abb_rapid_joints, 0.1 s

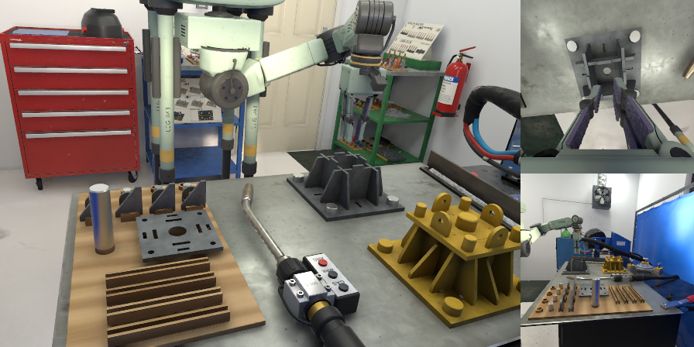R joints -96 107 67 116 64 102 -18, 552 217 173, 0 1 -100, -14 -99 -1, 20. Torso joints 592. Base. Camera 1265 -314 432, -84 36 -40, 36 93 8
MoveAbsJ [-95.8,107.5,67.1,115.9,64.5,101.9,-17.9], vmax, fine, tool0;
g_MoveTo 20.0;
Set_torso [591.6];
Set_base [0.0,0.0,0.0];

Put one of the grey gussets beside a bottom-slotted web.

MoveAbsJ [-92.3,107.6,65.4,119.4,62.6,101.6,-15.9], vmax, fine, tool0;
Set_base [0.1,0.0,0.0];
